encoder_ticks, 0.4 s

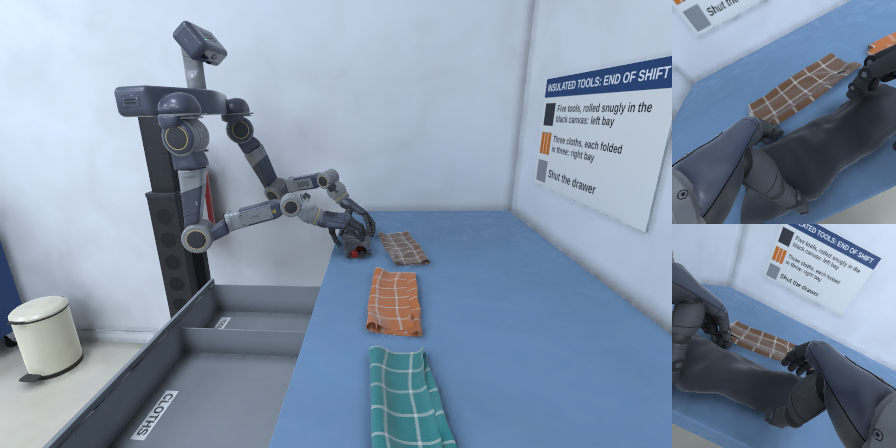R joints 0 3 -13 99 1 -41 16, 539 -78 872, 36 26 -90, 93 0 38, 68, tips 15 5 125, 21 89 126, 4 87 126, -13 87 122, -27 88 110. L joints 26 29 -55 85 16 -64 36, 552 62 843, -3 -25 -97, -100 0 3, 96, tips 15 11 123, 21 -104 125, 4 -105 125, -13 -105 122, -28 -103 103. Torso joints 612. Base. Camera 631 -1213 1282, -12 95 -30, 99 11 -4
2047,2081,1895,3171,2057,1586,2226,68,15,5,125,21,89,126,4,87,126,-13,87,122,-27,88,110,2339,2380,1426,3013,2234,1318,2463,96,15,11,123,21,-104,125,4,-105,125,-13,-105,122,-28,-103,103,612,0,0,2048

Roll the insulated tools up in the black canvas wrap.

2049,2133,1898,3150,2079,1515,2227,81,15,-2,125,21,95,126,4,95,126,-13,96,122,-28,96,107,2340,2379,1425,3013,2233,1318,2463,96,15,11,124,21,-105,125,4,-104,125,-13,-106,122,-28,-104,103,612,0,0,2048
